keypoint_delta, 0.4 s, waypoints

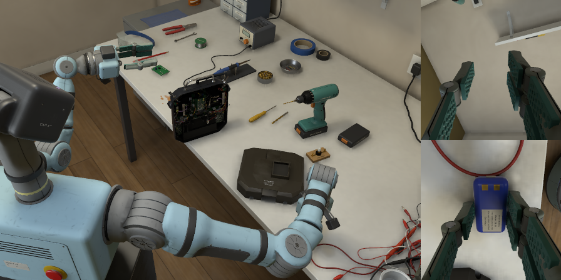R 276 1015 704, 0 100 0, -87 0 -49, 37. L -176 669 1067, 92 9 38, -34 -28 90, 40. Camera 1043, 0 68 73, 100 0 0

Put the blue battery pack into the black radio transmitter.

R500491501468500481533501517 L500500500
